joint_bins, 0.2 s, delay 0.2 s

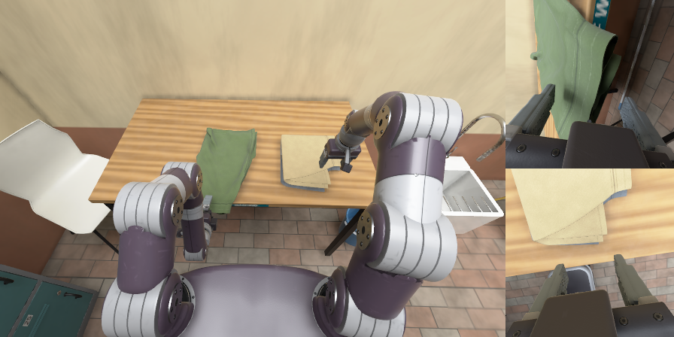R joints 13 24 25 87 4 34 -16, 509 -279 991, 17 1 -99, 0 -100 -1, 67. L joints -2 55 60 92 2 -89 -91, 425 183 792, 88 0 -47, -47 4 -88, 94. Torso joints 740. Base. Camera 17 0 1608, 60 1 -80, 1 -100 0

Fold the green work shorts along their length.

128 128 128 128 128 128 128 182 128 127 126 128 128 131 128 255 128 128 128 128
